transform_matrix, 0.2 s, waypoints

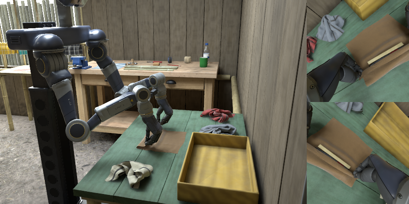R 451 -89 40, -43 6 -90, 90 3 -42, 0, tips 13 43 125, 21 49 125, 3 51 126, -13 47 122, -28 49 109. L 454 118 39, -42 -6 -90, -91 3 42, 0, tips 14 -43 123, 22 -49 125, 5 -45 125, -12 -47 122, -28 -49 109. Base. Camera 776 -1149 580, -26 92 -30, 97 26 -2
right matrix: -0.002 0.905 -0.425 0.451 0.998 0.029 0.058 -0.089 0.064 -0.425 -0.903 0.040; gripper: 0.000; thumb: 0.013 0.043 0.125; index: 0.021 0.049 0.125; middle: 0.003 0.051 0.126; ring: -0.013 0.047 0.122; little: -0.028 0.049 0.109
left matrix: 0.003 -0.906 -0.422 0.454 -0.998 0.027 -0.064 0.118 0.070 0.421 -0.904 0.039; gripper: 0.000; thumb: 0.014 -0.043 0.123; index: 0.022 -0.049 0.125; middle: 0.005 -0.045 0.125; ring: -0.012 -0.047 0.122; little: -0.028 -0.049 0.109
base: 0.000 0.000 0.000

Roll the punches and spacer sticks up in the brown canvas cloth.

right matrix: -0.002 0.907 -0.421 0.453 0.998 0.030 0.059 -0.089 0.066 -0.420 -0.905 0.039; thumb: 0.016 0.063 0.118; index: 0.020 0.037 0.120; middle: 0.004 0.044 0.123; little: -0.027 0.049 0.109
left matrix: 0.002 -0.908 -0.419 0.456 -0.997 0.028 -0.066 0.118 0.071 0.418 -0.906 0.038; thumb: 0.017 -0.057 0.117; index: 0.020 -0.039 0.121; middle: 0.005 -0.042 0.123; ring: -0.012 -0.048 0.122
